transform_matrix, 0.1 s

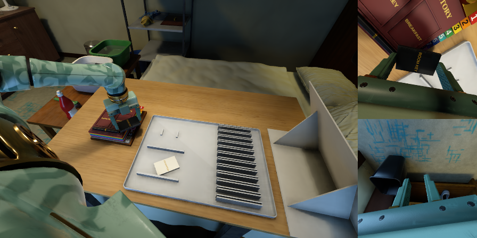R 23 -443 456, 10 -41 -91, 79 59 -18, 30. L 360 501 871, 0 -3 -100, 93 -36 2, 85. Base. Head 39 46. Camera 134 51 1361, 54 44 -72, 63 -78 0
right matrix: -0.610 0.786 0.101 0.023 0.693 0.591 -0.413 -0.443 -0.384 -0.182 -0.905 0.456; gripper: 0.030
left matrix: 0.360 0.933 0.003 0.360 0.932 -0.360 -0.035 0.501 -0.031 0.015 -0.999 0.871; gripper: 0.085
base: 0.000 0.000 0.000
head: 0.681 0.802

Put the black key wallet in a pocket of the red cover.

right matrix: -0.610 0.786 0.100 0.023 0.693 0.591 -0.413 -0.442 -0.384 -0.182 -0.905 0.456
left matrix: -0.007 1.000 0.016 0.345 0.999 0.007 -0.031 0.555 -0.031 0.015 -0.999 0.873; gripper: 0.075
head: 0.679 0.803
